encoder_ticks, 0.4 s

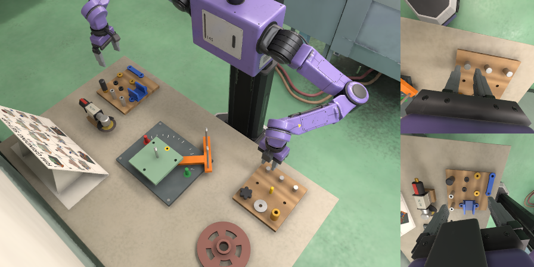R joints 152 74 34 115 71 108 -106, 432 -360 1022, 0 0 -100, -97 -26 0, 94. L joints 149 114 32 126 -63 -125 66, 355 420 900, 0 -1 -100, 0 100 -1, 32. Torso joints 741. Base. Camera 939 661 1965, -40 -40 -82, -67 74 -4
3782,2890,2434,3359,2853,3272,842,94,3739,3346,2415,3485,1329,623,2800,32,741,0,0,2048

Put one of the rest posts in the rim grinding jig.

3782,2889,2434,3359,2853,3272,842,94,3738,3351,2403,3482,1310,633,2791,32,741,0,0,2048
